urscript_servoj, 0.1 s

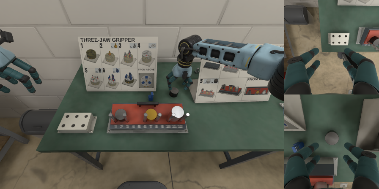R joints 101 29 -113 70 -75 76 -53, 576 -185 96, 0 0 -100, 1 -100 0, 62, tips 19 -39 131, 19 39 131, -19 39 131, -19 -39 131. L joints 107 80 -79 109 -77 113 -58, 395 377 285, 2 -1 -100, 0 -100 1, 61, tips 19 39 131, 19 -39 131, -19 -39 131, -19 39 131. Torso joints 738. Base. Head 0 50. Camera 131 1 554, 64 0 -77, 0 -100 0
servoj([1.7541, 0.5018, -1.9742, 1.2190, -1.3054, 1.3351, -0.9306]) # right
rq_move(114) # right
set_thumb([0.019, -0.039, 0.131]) # right
set_index([0.019, 0.039, 0.131]) # right
set_middle([-0.019, 0.039, 0.131]) # right
set_ring([-0.019, -0.039, 0.131]) # right
servoj([1.8692, 1.3923, -1.3852, 1.9009, -1.3512, 1.9764, -1.0096]) # left
rq_move(115) # left
set_thumb([0.019, 0.039, 0.131]) # left
set_index([0.019, -0.039, 0.131]) # left
set_middle([-0.019, -0.039, 0.131]) # left
set_ring([-0.019, 0.039, 0.131]) # left
set_torso([0.738])
set_base([0.000, 0.000, 0.0000])
set_head([-0.0004, 0.8715])

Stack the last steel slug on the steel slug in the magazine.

rq_move(115) # right
servoj([1.8658, 1.4041, -1.3781, 1.8058, -1.4024, 2.0244, -1.1266]) # left
rq_move(116) # left
set_index([0.019, -0.039, 0.132]) # left
set_ring([-0.019, 0.038, 0.131]) # left
set_base([0.000, 0.000, -0.0002])
